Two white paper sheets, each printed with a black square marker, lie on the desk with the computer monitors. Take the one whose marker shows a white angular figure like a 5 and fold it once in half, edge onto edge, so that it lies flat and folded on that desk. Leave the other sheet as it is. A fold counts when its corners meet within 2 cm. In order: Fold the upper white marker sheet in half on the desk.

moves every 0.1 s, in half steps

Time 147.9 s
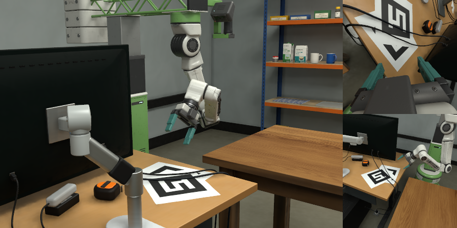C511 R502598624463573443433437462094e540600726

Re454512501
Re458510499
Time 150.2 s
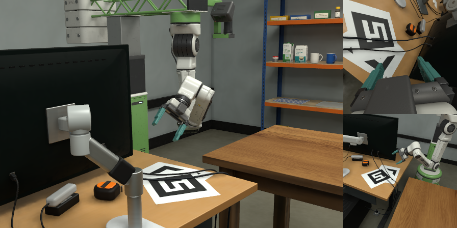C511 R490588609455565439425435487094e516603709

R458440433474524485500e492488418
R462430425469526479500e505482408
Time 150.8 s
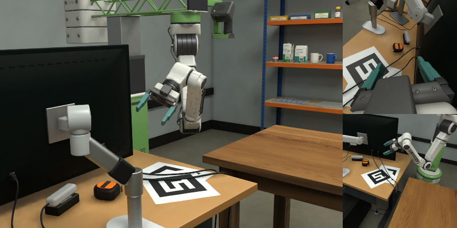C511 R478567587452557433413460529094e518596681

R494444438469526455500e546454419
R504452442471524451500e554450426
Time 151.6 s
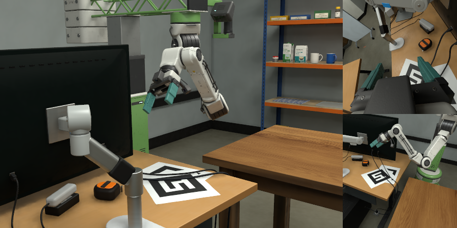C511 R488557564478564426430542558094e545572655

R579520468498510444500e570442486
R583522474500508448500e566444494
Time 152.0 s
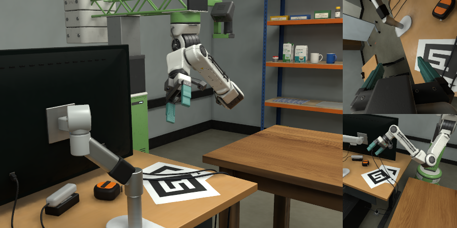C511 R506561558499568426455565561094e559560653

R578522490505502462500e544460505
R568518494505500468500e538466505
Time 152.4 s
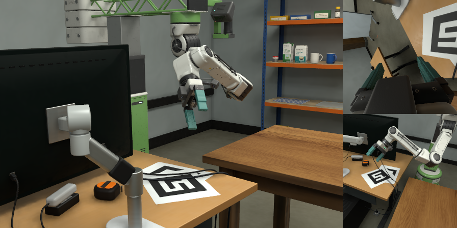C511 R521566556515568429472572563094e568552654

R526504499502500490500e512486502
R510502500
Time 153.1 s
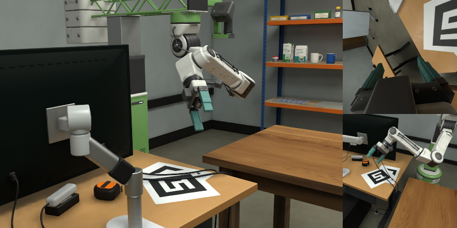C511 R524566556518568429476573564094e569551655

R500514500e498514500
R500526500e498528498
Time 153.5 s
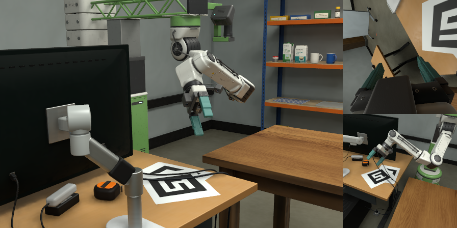C511 R524572556518568429476573564094e569556655

R500552500e498550502
R500552500e500548502
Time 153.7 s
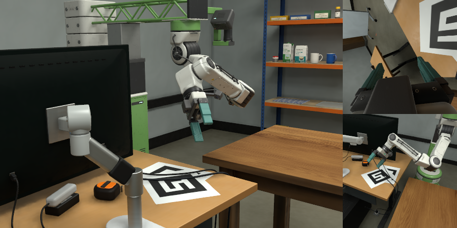C511 R524578556518568429476573564094e569561655

R500546500e500544500
R500542500e500542500
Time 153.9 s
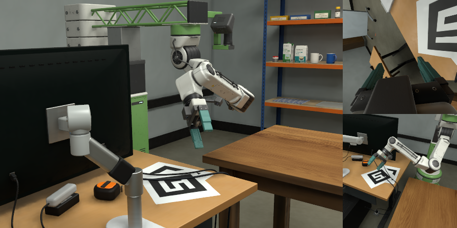C511 R524583556518568429476573564094e569566655

R500540500e500542500
R500542502e500542500
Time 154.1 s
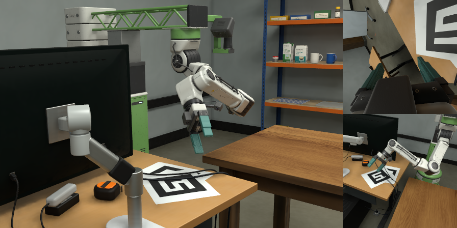C511 R524587556518568429476573564094e569571655

R500540502e500542500
R500538500e500542500
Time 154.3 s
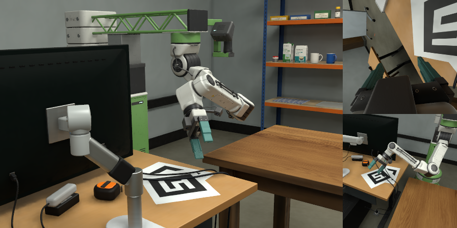C511 R524592556518568429476573564094e569575655

R500540500e500542500
R500542500e500542500
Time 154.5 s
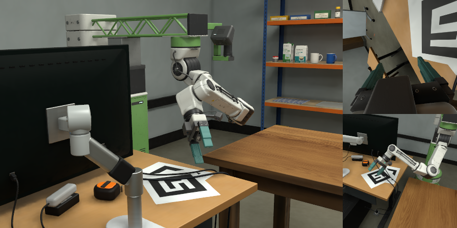C511 R524596556518568429476573564094e569580655

R500540500e500542500
R500540500e500542500
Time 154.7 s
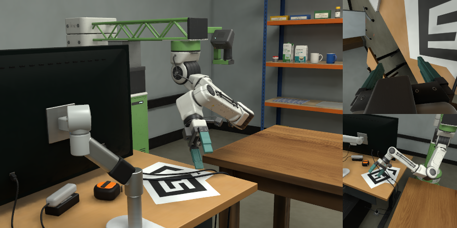C511 R524601556518568429476573564094e569584655

R498536500e500538498
R498526500e500532496
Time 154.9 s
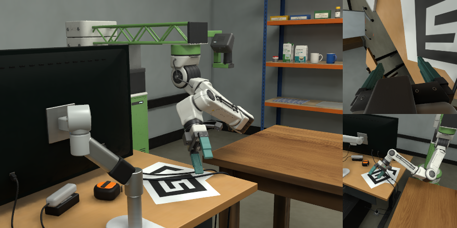C511 R524605556518568429476573564094e569589655

R500512500
hold
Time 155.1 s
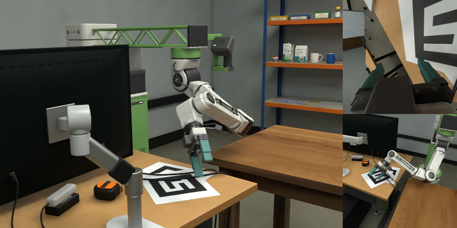C511 R524607556518568429476573564094e569591655

hold
hold
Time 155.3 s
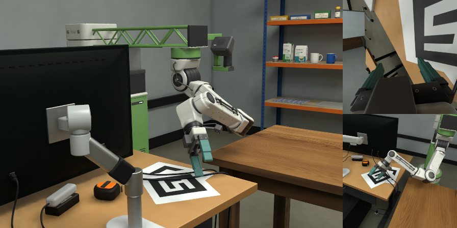C511 R524606556518568429476573564094e569591655

hold
R502508496508500500500
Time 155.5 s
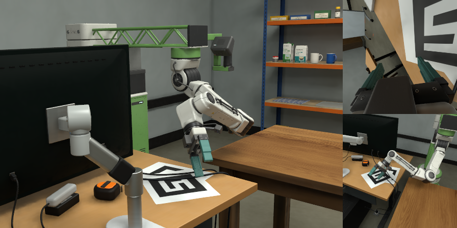C511 R524607556518568429476573564094e569591655

R502518490514500502500
R502526484520500503500
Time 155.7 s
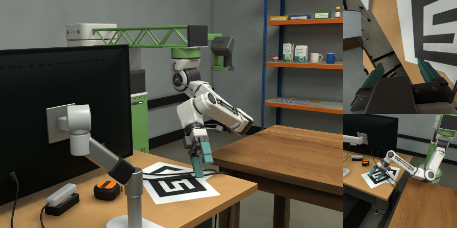C511 R525609555518572433476569568094e568590653

R503530480526498503500
R505528482524498501500
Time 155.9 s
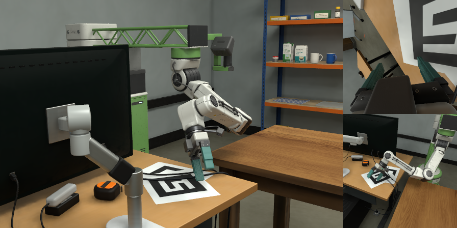C511 R525612552518578440475562574094e565588650

R502524488518500501500
R502520494510500502500
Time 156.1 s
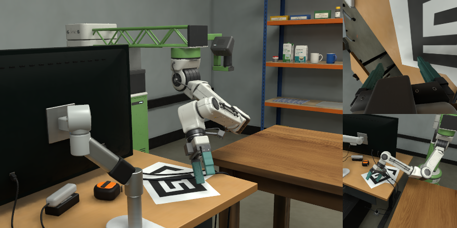C511 R525614551518582446475557578094e563586648

R500520498
R500518500
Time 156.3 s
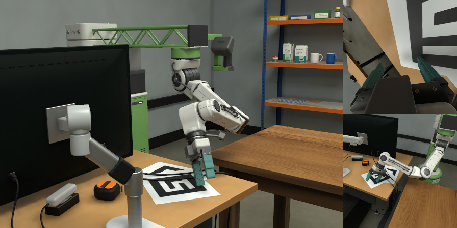C511 R525617551517583447474555579094e563587648

R500514498
R504506486
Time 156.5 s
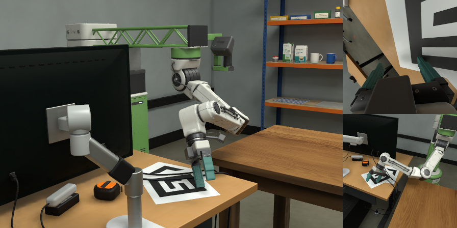C511 R525618551517583447474555579094e563587648

R511506470
R518506448
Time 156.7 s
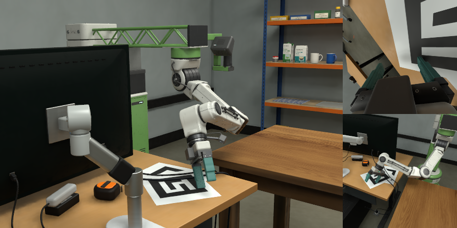C511 R526618548517584448474555579094e561586646

R520506433
R514506422
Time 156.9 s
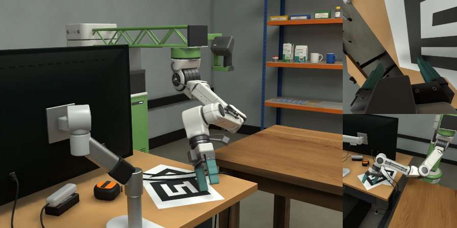C511 R528618541517584448474555580094e558583643

R506506420
R496506420
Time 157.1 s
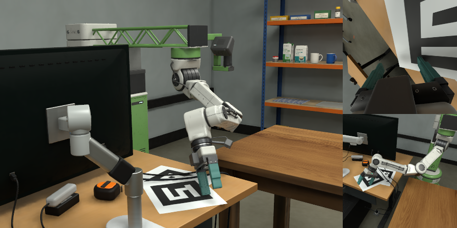C511 R529618533517584448474554580094e553579639

R492506422
R490506436
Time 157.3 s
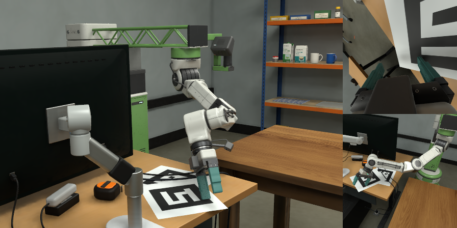C511 R528618525517584448474554580094e545574634

R491504454
R497496474
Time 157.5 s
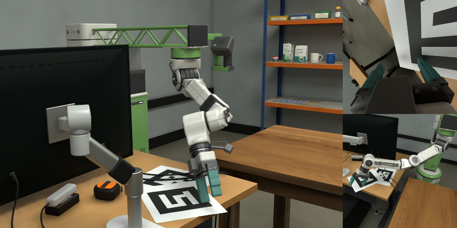C511 R527618520517584448474554580094e539570631

R500486494
R503476520
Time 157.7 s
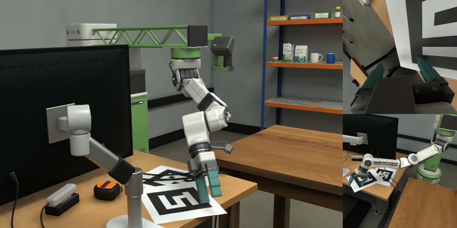C511 R527617519517584448474555580094e538569630

R505476548500500500500
R508488572510500502500
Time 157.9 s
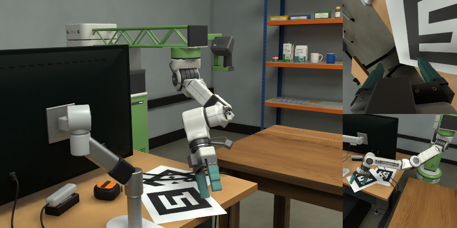C511 R527614523517583448474555579094e544572633

R507496586518500507500e561524532
R509504592526500509500e553516530
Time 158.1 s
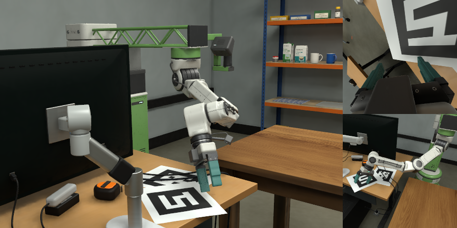C511 R528614532515587452473550582094e551575636

R511510596530500509500
R511512596526500509500
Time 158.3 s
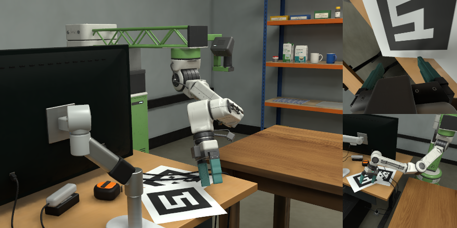C511 R530615542513591462472540587094e556577639

R509512592522500507500
R508510574514500504500
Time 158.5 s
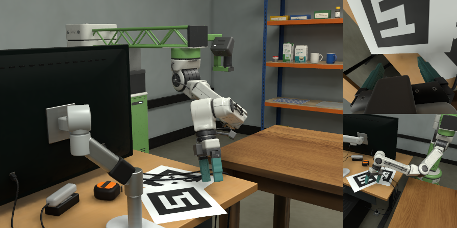C511 R531616552510594468471533590094e561580643

R504506552
R503506528
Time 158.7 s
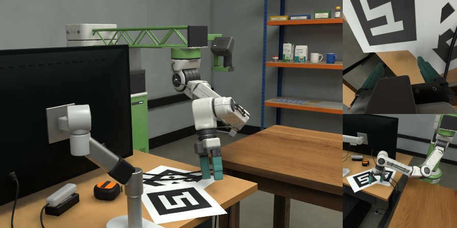C511 R532617558510595470471531590094e564583646

R500506510
R500506502
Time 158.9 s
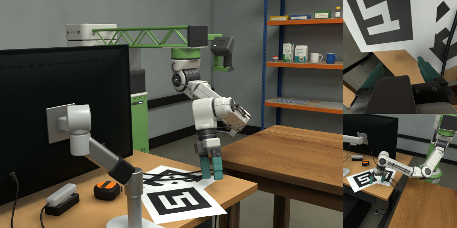C511 R532617559510595471471531590094e564584647

R500502500
hold
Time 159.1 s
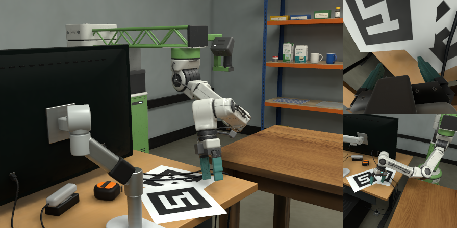C511 R532618559510595471471531591094e564584647

hold
hold
R502510498
